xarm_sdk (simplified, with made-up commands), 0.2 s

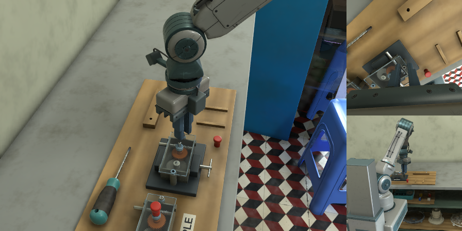R 587 11 895, 0 1 -100, -38 -92 -1, 15. Camera 414 541 1438, 26 -70 -67, -94 -34 -1
arm.set_servo_cartesian([587.4, 11.3, 894.6, -179.6, 0.2, -22.5])
arm.set_gripper_position(115)

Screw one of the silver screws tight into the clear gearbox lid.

arm.set_servo_cartesian([587.5, 11.4, 893.4, -179.6, 0.3, 6.5])
